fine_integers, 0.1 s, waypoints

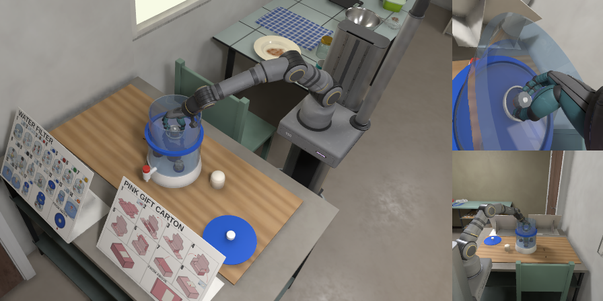R 543 -345 226, -1 1 -100, 33 -94 -1, 39, tips 13 13 105, 21 65 105, 5 65 105. Base. Camera 1317 350 1317, -57 -34 -75, -61 78 11
54317,-34499,22615,-30861,-5301,138,3901,1294,1328,10472,2066,6477,10539,534,6502,10514,0,0,0

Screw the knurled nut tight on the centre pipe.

54400,-34310,22766,-24242,-19866,113,3992,1307,1258,10471,1965,6521,10540,564,6567,10511,70,4,2
